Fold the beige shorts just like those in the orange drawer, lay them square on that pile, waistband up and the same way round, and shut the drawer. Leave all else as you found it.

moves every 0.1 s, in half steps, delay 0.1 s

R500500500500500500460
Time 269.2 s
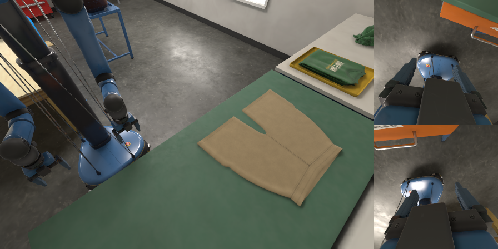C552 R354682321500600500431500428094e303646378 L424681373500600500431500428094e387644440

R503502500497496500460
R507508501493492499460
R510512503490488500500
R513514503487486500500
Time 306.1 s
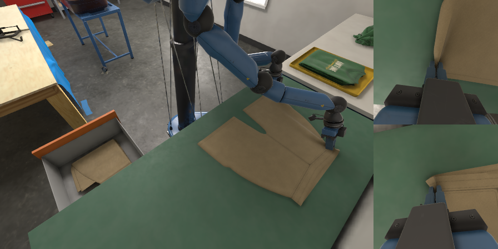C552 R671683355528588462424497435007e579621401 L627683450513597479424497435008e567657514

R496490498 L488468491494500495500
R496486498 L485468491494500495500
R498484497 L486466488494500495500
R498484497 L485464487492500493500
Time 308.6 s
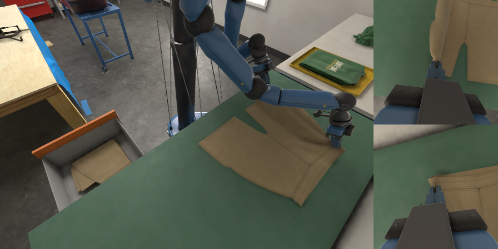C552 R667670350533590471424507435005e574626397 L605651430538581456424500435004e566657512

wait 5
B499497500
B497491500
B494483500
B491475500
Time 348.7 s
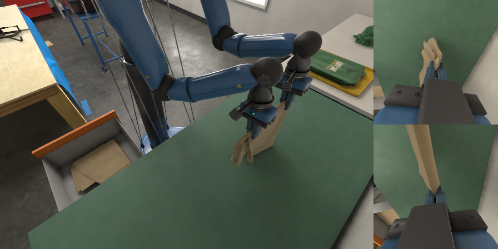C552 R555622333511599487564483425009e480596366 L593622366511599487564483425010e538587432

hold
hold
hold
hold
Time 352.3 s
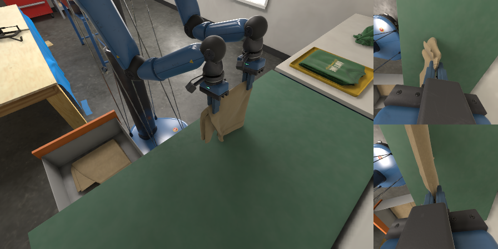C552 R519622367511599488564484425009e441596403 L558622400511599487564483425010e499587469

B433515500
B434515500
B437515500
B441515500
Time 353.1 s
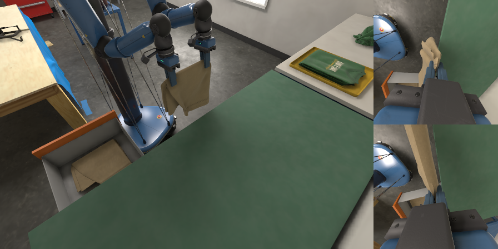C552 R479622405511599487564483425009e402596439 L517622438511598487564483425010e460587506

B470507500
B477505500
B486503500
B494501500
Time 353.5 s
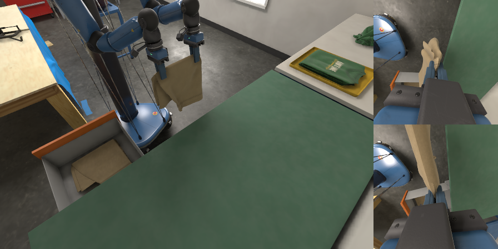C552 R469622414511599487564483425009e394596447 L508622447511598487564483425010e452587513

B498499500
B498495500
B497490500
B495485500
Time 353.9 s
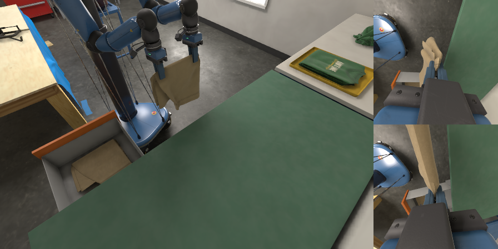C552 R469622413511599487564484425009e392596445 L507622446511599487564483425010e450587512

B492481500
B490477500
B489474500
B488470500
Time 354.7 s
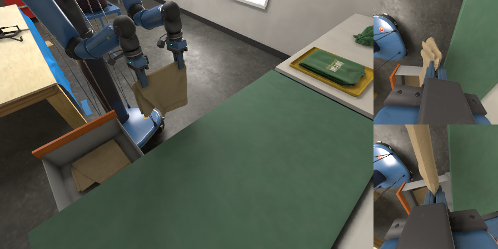C552 R448622397511599487564483425009e370596428 L486622430511599487564483425010e428587495

B483456499
B482454499
B481452500
B480451500
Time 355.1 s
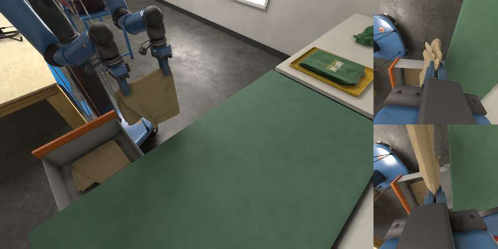C552 R431622383511599487564483425009e353596414 L469622416511599487564483425010e411587481

B480451500
B481451500
B481450500
B480451500
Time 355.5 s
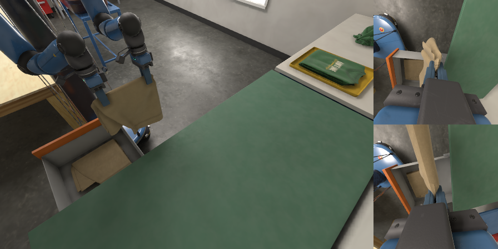C552 R412622368511599487564483425009e334596399 L450622401511599487564483425010e392587466

B480452500
B481453499
B482454499
B483456500
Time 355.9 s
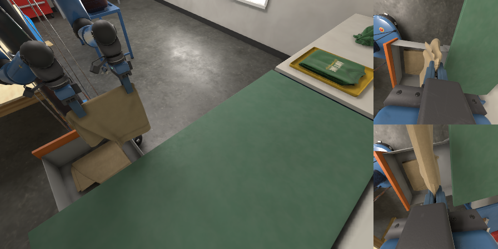C552 R393622354511599487564483425009e316596385 L432622387511599487564483425010e374587452

B484458500
B485461500
B486464500
B487467500
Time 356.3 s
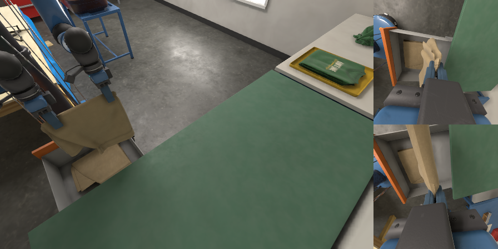C552 R378622341511599488564483425009e301596373 L417622374511599487564483425010e360587440

B488470500
B489474500
B491478500
B493482500
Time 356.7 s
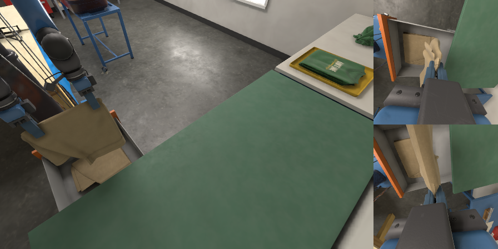C552 R367622333511599488564483425009e291596366 L406622366511599487564483425010e349587432

B495486500
B496490500
B497494500
hold
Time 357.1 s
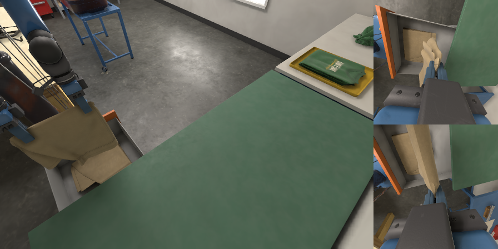C552 R362622329511599488564483425009e287596362 L401622362511599487564483425010e345587429

hold
hold
hold
hold
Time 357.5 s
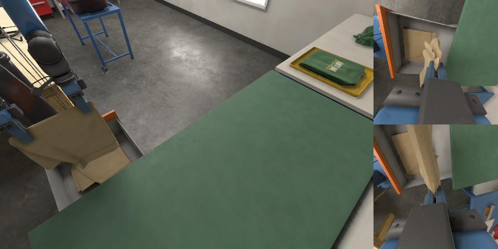C552 R362622329511599487564483425009e287596362 L401622362511599487564483425010e345587429

hold
hold
hold
hold
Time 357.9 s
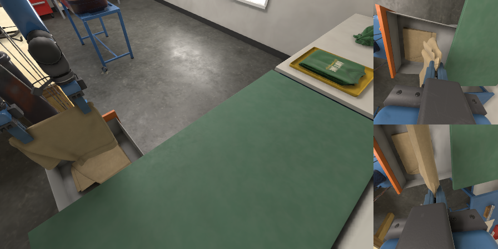C552 R362622329511599487564483425009e287596362 L401622362511599487564483425010e345587429

hold
hold
hold
hold
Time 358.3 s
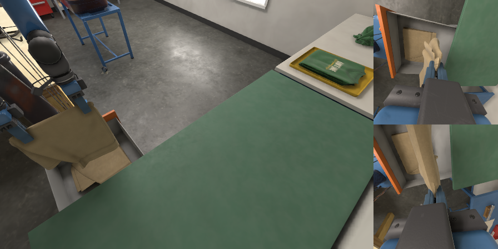C552 R362622329511599487564483425009e287596362 L401622362511599487564483425010e345587429

hold
hold
hold
hold
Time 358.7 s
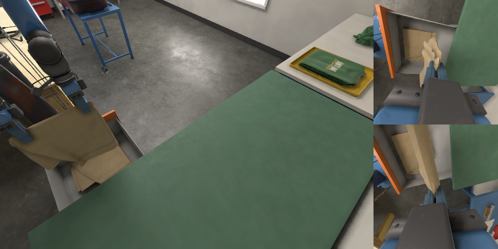C552 R362622329511599487564483425009e287596362 L401622362511599487564483425010e345587429

hold
hold
hold
hold
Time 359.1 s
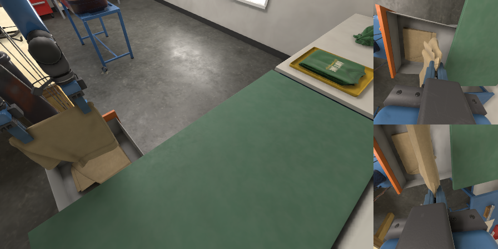C552 R362622329511599487564483425009e287596362 L401622362511599487564483425010e345587429

hold
hold
hold
hold
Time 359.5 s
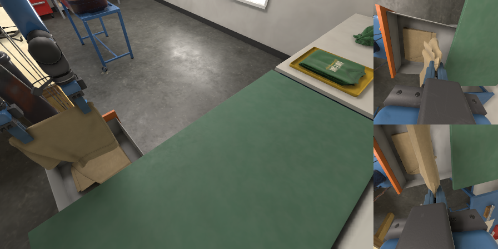C552 R362622329511599487564483425009e287596362 L401622362511599487564483425010e345587429

hold
hold
hold
hold
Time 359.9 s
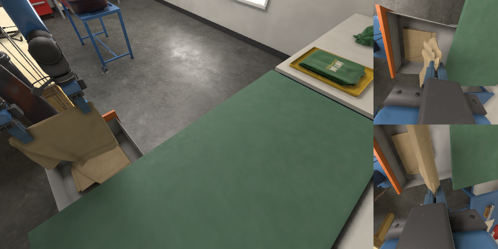C552 R362622329511599487564483425009e287596362 L401622362511599487564483425010e345587429

hold
hold
hold
hold
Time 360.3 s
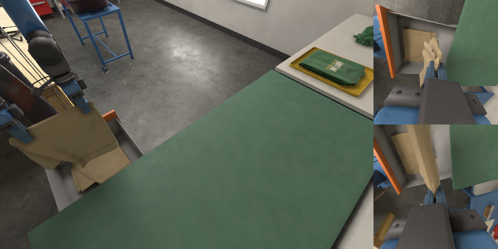C552 R362622329511599487564483425009e287596362 L401622362511599487564483425010e345587429

hold
hold
hold
hold
hold
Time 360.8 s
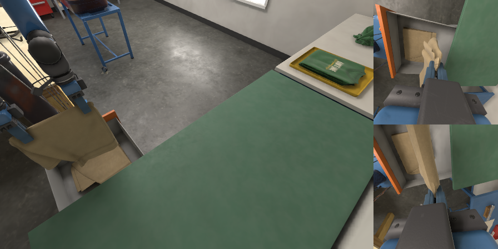C552 R362622329511599487564483425009e287596362 L401622362511599487564483425010e345587429

hold
hold
hold
hold
hold
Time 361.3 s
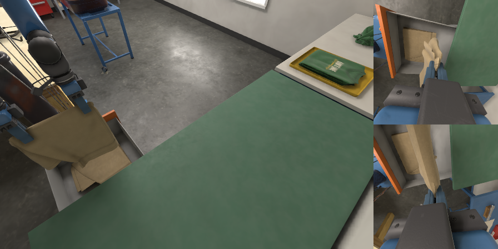C552 R362622329511599487564483425009e287596362 L401622362511599487564483425010e345587429

hold
hold
hold
hold
R500502500 L498502501
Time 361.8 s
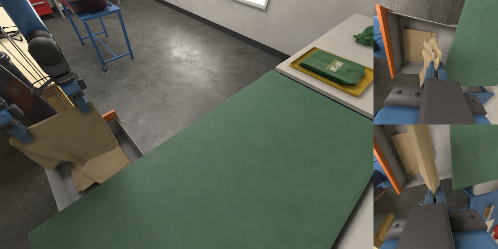C552 R362622329511599487564483425009e287596362 L401622362511599487564483425010e345587429

R500510500e500512500 L498510501e500512500
R498522501e500524500 L500522500e502524499
R498532501e500536500 L500532500e502534499
R500540500e500540500 L500540500e500540500
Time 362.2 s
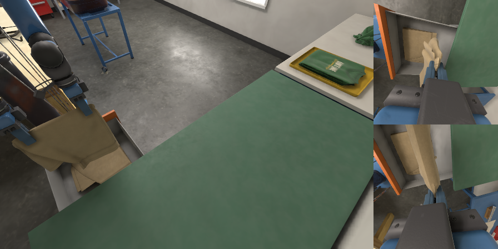C552 R362627329511599487564483425009e287601362 L401627362511599487564483425010e345592429

R500548500e496542501 L500548500e498542501
R498548501e496540501 L500548500e498540501
R498540501e498540501 L498542501e498540501
R497536500e500540500 L500536503e500540500
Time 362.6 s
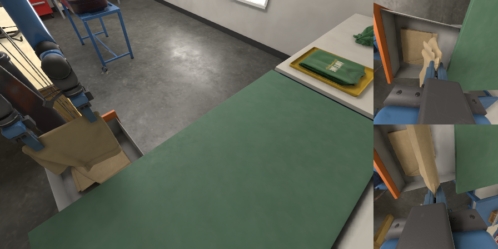C552 R362638329511599487564484425009e287610363 L401638362511599487564483425010e345601429

R499534498e502540499 L500534503e502540499
R500536500e502540499 L500536500e502540499
R500538500e500540500 L500538500e500540500
R500540500e500540500 L500540500e500540500
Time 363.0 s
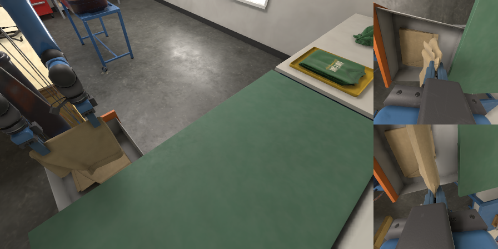C552 R362646329511599487564483425009e287619363 L401646362511599487564483425010e345610429

R498538501e500540500 L500538500e500540500
R498536501e500540500 L498536501e500540500
R498536501e500540500 L498536501e500540500
R499540498e500540500 L498540501e500540500
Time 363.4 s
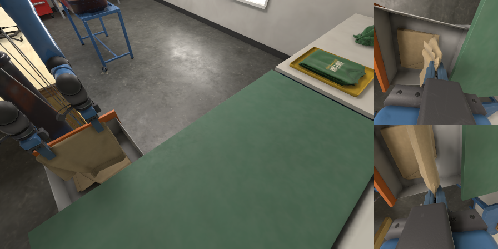C552 R362655329511599487564483425009e287628363 L401655362511599487564483425010e345619429

R499536498e500540500 L501536502e500540500
R500536500e500540500 L501538502e500540500
R498538501e500540500 L500538500e500540500
R498538501e500540500 L500538500e500540500
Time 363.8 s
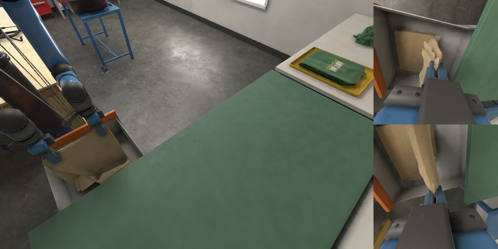C552 R362664329511599487564483425009e287637363 L401664362511599487564483425010e345628429

R498532501e502540499 L500530500e502538499
R500520500e504534499 L500520500e503534498
R500508500 L500508500
hold
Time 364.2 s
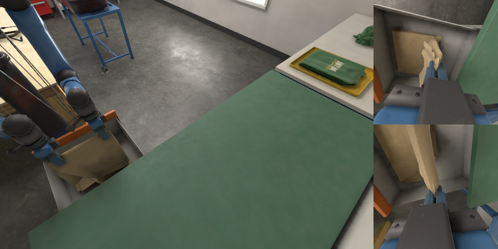C552 R362669329511599487564483425009e287644362 L401669362511599487564483425010e345634429

hold
hold
hold
hold
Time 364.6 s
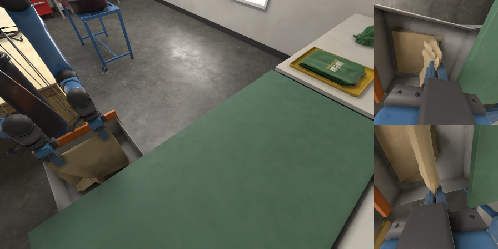C552 R362669329511599487564483425009e287643362 L401669362511599487564483425010e345634429

R506500488 L507500489
R513500475 L514500479
R517500469 L517500474
R518502468 L519502470
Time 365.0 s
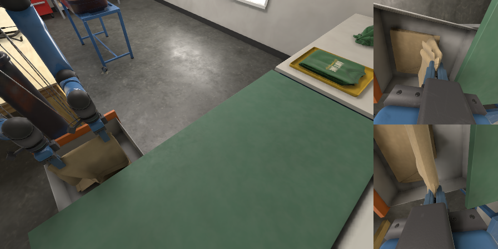C552 R365670325511599488564484425009e290642360 L403670358511599487564483425010e348631425

R521502468 L519504470
R523502467 L521502471
R521504468499500498500 L522504473
R521506471 L522506473
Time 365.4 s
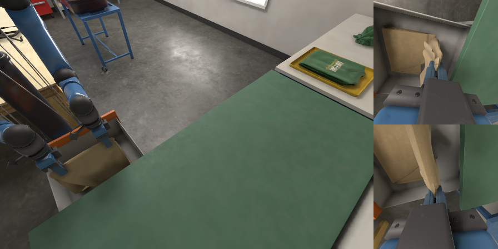C552 R370671318511599488564484425009e295640357 L408671351511599487564483425010e352626420

R520510474 L522510476
R520516477 L520514480
R517518479 L516518482
R513516485 L515516486
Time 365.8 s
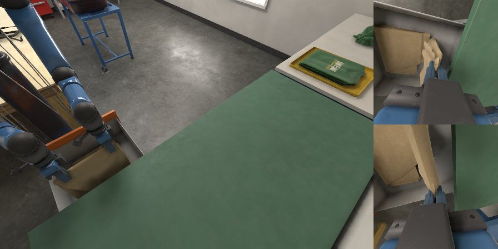C552 R375674312511599488564483425009e299637354 L412674346511599487564483425010e355621416

R508508491 L509508493
hold
hold
hold
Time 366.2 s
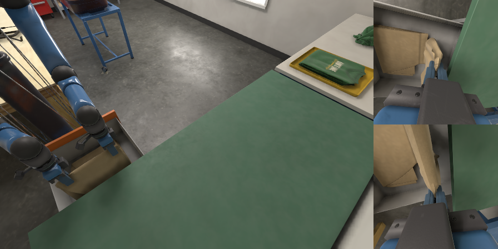C552 R376676311511599487564483425009e299637353 L414676345511599487564483425010e356619415

hold
hold
hold
hold
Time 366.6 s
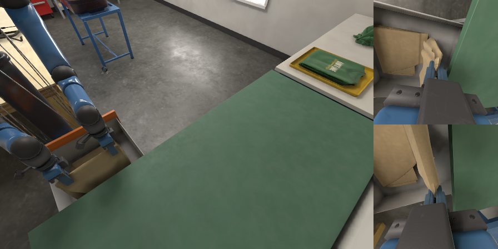C552 R376676311511599487564483425009e299637353 L414676345511599487564483425010e356620415

hold
hold
hold
hold
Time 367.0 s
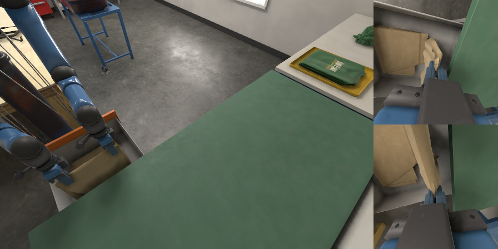C552 R376676311511599487564483425009e299637353 L414676345511599487564483425010e356620415

hold
hold
hold
hold
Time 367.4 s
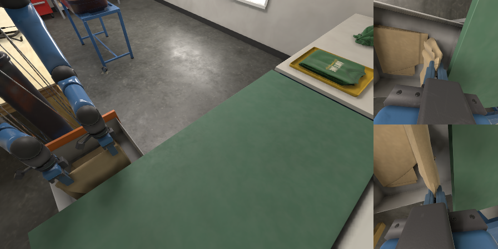C552 R376676311511599487564483425009e299637353 L414676345511599487564483425010e356620415

hold
hold
hold
hold
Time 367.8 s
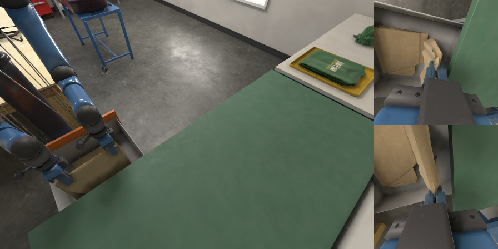C552 R376676311511599487564483425009e299637353 L414676345511599487564483425010e356620415

hold
hold
hold
hold
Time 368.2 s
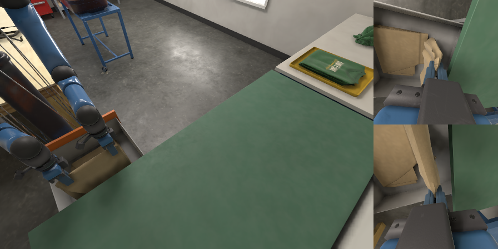C552 R376676311511599487564483425009e299637353 L414676345511599487564483425010e356620415

hold
hold
R491504507 L493502508
R484506515 L487506515
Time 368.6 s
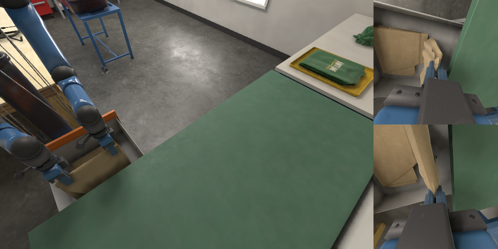C552 R375676312511599487564483425009e299637354 L413676346511599487564483425010e356620415

R482508519 L483508521
R480510520 L482510522
R480512520 L482514522
R482516519 L483516521
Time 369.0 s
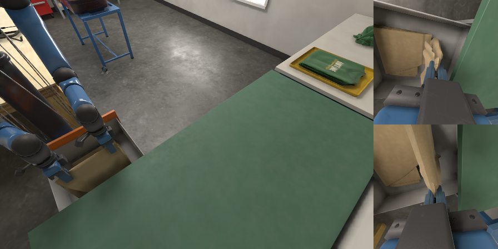C552 R371679316511599487564483425009e294640357 L409678350511598487564483425010e352626420

R482518519 L482518522
R480520520 L482520522
R479520522 L480522523
R477520523 L480522523
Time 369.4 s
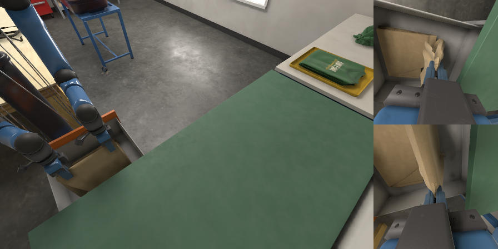C552 R367683321511599487564483425009e289642360 L405683355511598487564483425010e348631424

R478522524 L478522524
R480522523 L478522524
R479522522 L478522524
R477522523 L480522523
